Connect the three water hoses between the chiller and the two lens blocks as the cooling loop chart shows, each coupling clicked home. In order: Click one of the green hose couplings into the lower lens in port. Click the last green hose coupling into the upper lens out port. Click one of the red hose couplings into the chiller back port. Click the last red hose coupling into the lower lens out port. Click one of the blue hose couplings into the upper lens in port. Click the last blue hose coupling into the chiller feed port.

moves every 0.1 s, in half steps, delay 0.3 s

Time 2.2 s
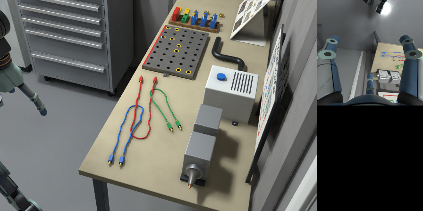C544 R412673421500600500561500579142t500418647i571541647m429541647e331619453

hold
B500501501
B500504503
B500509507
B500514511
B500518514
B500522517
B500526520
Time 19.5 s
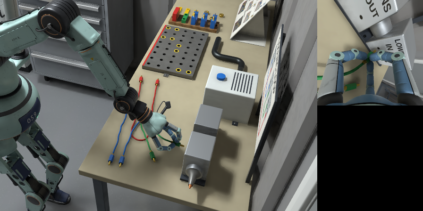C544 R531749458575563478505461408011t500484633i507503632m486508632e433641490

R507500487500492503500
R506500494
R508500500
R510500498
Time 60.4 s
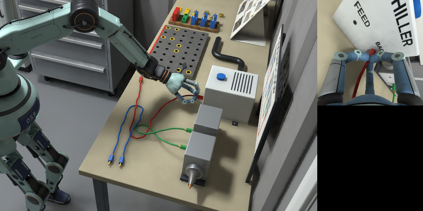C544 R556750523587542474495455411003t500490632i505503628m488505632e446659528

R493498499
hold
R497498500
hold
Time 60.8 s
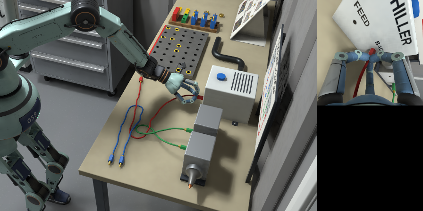C544 R556750523587541474495455411003t500490634i505503629m489505633e446658528

hold
Rt500513490i490494491m516491486
R499500499t500503494i500499497m507497492
Rt500491499i511506502m495503498
R497498500t500487499i514508503m491506499
R496496502t500486500i514508504m490507500
R496498502t500493500i508504502m493504501
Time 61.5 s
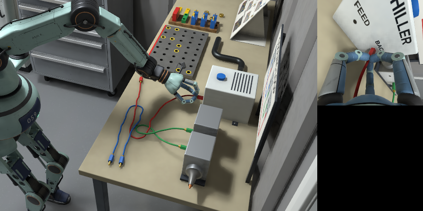C544 R555750523588541474494455411005t500489632i507504629m489506632e445658528

Rt500498500m498502501
Ri501500500
hold
hold
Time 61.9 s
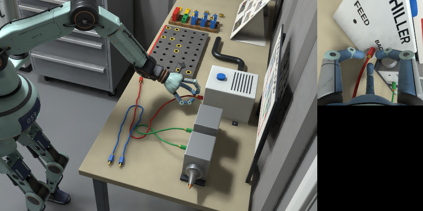C544 R555750523587541474495455411030t500477633i520511633m480512633e445657528

R490490505
R479478508500498500500
R458466515497490500500
R441464521493480502500
R433468527492464500500
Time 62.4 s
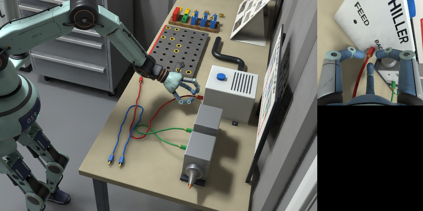C544 R553747524588541474495455411030t500477633i520511633m480512633e444654528

R430476530492450500500
R431488529494442503500
R436494527497440503500
R440498528502440504500
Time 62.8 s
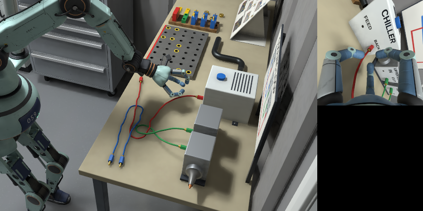C544 R541741530591540490512450414030t500477633i520511633m480512633e439644526

R444500527503440506500
R447500527503438506500
R448500525502438507500
R451500525499440510500
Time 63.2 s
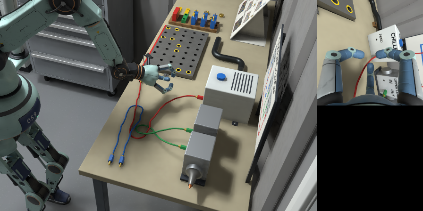C544 R526739538585542533552450431030t500477633i520511633m480512633e433635515

R453500524493440510500
R454502522489440509500
R455502524485442510500
R457508525481444512500
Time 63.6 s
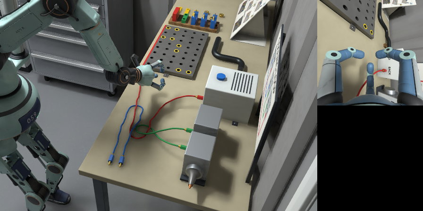C544 R514739545560547564579453460030t500477633i520511633m480512633e432635508

R455512527478446509500
R457522525476448511500
R462530522476456511500
R471536516482470508500
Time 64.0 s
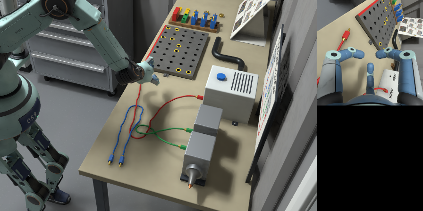C544 R503741551527560575590457502030t500477633i520511633m480512633e432635508

R479536510489482506500
R489528506494490503500
R494520503
R496510502
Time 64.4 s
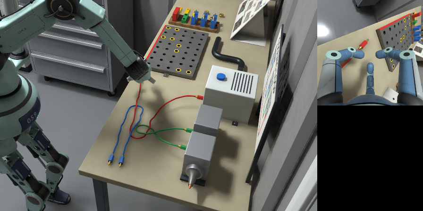C544 R496748554507570571589463527030t500477633i520511633m480512633e434637511

R497504500
R500502500
hold
hold
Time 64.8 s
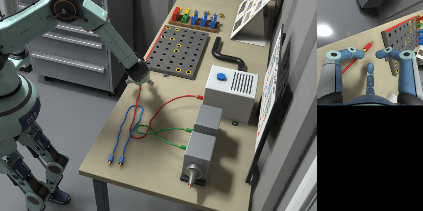C544 R494751555504571570588465531030t500477633i520511633m480512633e436640512

hold
R499506510
R499512521
R502522532
R502530538500498500500
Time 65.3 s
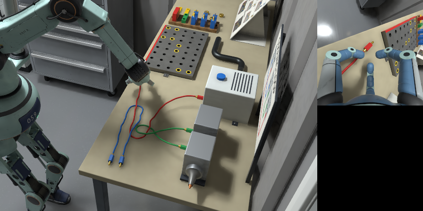C544 R494752555504571570588465531030t500477633i520511633m480512633e436640512

R501530531
R501526523
R500522511500500500500
R499518507t500505500i495498500m504497500
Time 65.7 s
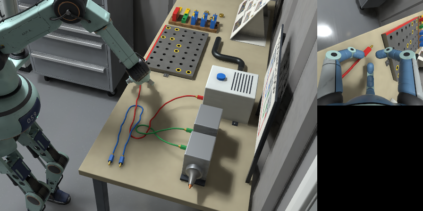C544 R495756561504571570588465531030t500477633i520511633m480512633e439643515

R500510503
R501504501t500505500m504497500
R501502501t500504500i495497500m505497500
R500502500t500503500i496497500m505497500
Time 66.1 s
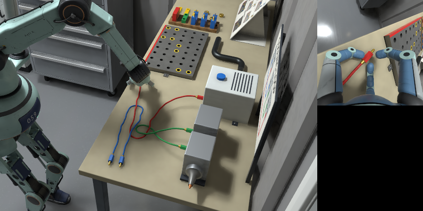C544 R495761565503571570588465532028t500478633i519511633m481511633e441647517

R500502500t500503500i496497500m505497500
R500504500t500498500i495497500m500500499
Ri495498500
Ri495498500
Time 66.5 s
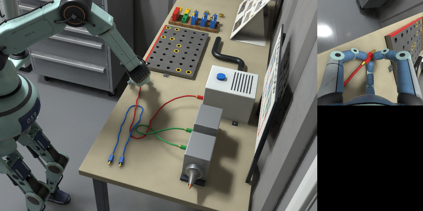C544 R495762565503571570588465532015t500483633i513507633m487508634e441647517

Ri495497499
Rt500501500i498499499m501498499
Rt500504498i496498496m504497497
Ri495497496m505496497
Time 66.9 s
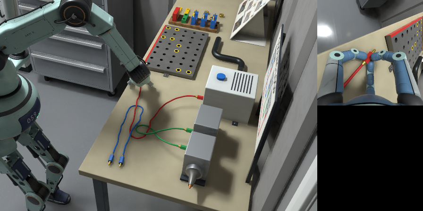C544 R495762565503571570588465532013t500482632i508505633m486509633e441647517

hold
Rt500504498m506495496
R500500500
R501488496
R501470490501502499500i498499499m505496496
R501446482501510496500t500503498i500500501m504496497
R501428470503518494500
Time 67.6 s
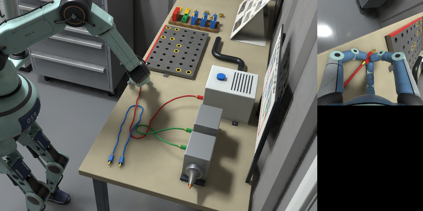C544 R495762565503571570588465532011t500483632i507504631m487509633e441647517

R503424456507526493500
R506430445510530493500
R508448433510534493500
R509468426510536495500
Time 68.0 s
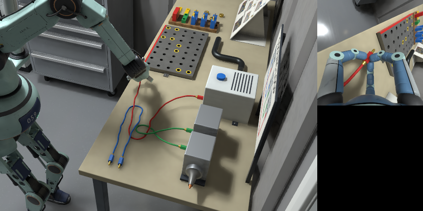C544 R495749560513570571589461522011t500483633i506504631m487509633e435638514

R511486425507534498500
R512494423504536501500
R512500423500538503500
R512502423500538503500t500504498m505495496
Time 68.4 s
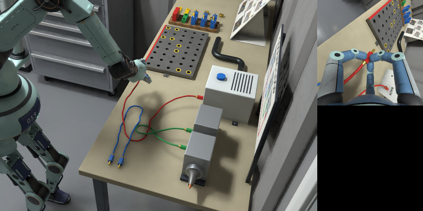C544 R498739545534564569590457496011t500483633i506504631m487508633e427629507

R511502425500536503500t500504497m505495495
R512502423500536503500
R512504423499538501500
R512502423500538500500m505495496
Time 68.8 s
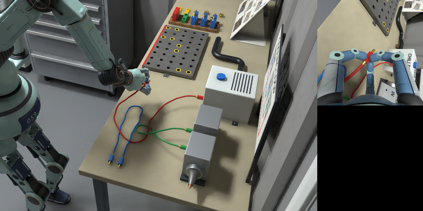C544 R501739526552564557585459468011t500483633i506504632m486508633e423626501

R512502423500538500500
R513502422499538501500t500505497i499500500m506494495
R513502419499538501500
R515502418499538501500
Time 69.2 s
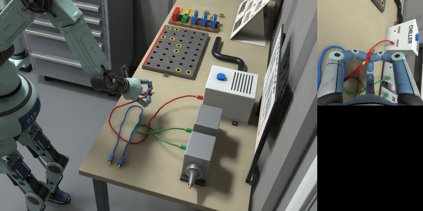C544 R504739508566564540573459445011t500483633i506504632m486508633e421625497

R515502415499538501500
R516502416499538501500
R517502412499538501500
R516502408500538500500
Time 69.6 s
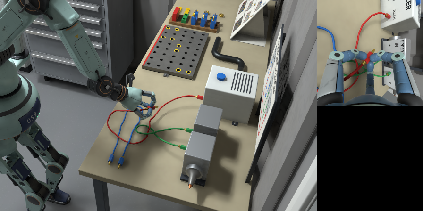C544 R507740492573565523558460429011t500483633i506504632m486508633e420625495

R519502402500538500500
R520502400499538499500
R521504399500536497500
R524510402501532496500
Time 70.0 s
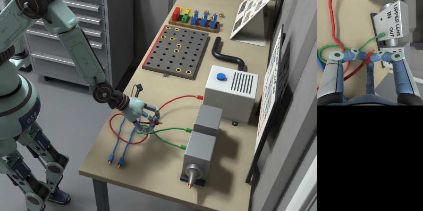C544 R511740472576565502536461415011t500483633i506504632m486508633e420626491

R534520411501528496500
R541530431500520497500
R543534458500512497500
R539530479
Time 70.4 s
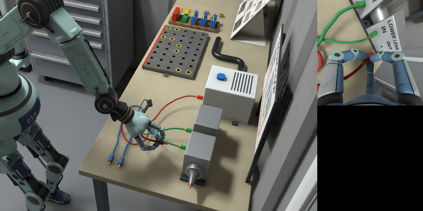C544 R517743448575564482511462408011t500483633i506504632m486508633e424633484

R531518491
R521508495
R513502498m505495496
Rt500504497i501500500m504496496
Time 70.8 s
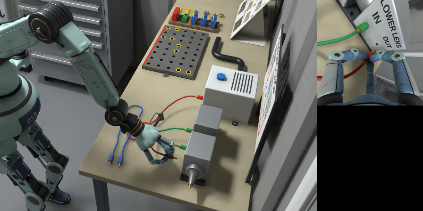C544 R525749441574563478505462408011t500483633i506504632m486508633e430642481

hold
R500500500m505495496
hold
hold
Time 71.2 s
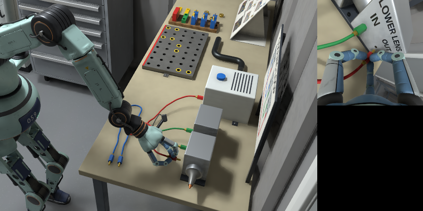C544 R527749441575563478505461408011t500483633i506504632m486508632e431643481

R510502498500496503500
R515504495502494507500
R513504493
R507502496
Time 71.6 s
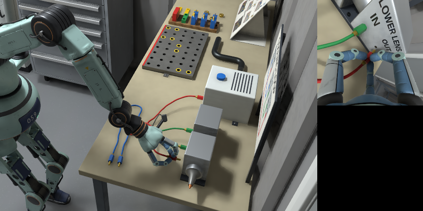C544 R527749441575563478506461408011t500483632i507504632m486508632e431643481

R507498498
R508498500499498499500
R507500498497498492500
R503502500495500482500
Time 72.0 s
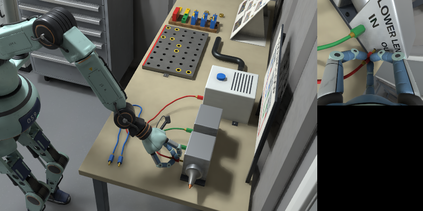C544 R530750440573565480509462408011t500483632i507504632m486508632e432645480

R500500500494500478500t500502499i498499499m503498498
R499500499494500478500
R500500497495500485500
R501500499497500492500m504498498
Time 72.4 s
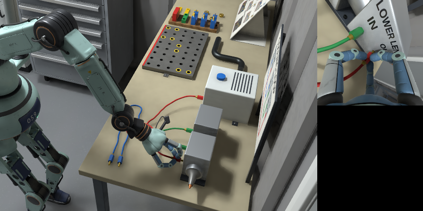C544 R531750440580557479505459409011t500483632i507504632m486508632e433647480

hold
hold
Rt500505497i498499498m506496496
R503498497t500508495i494497495m510493493
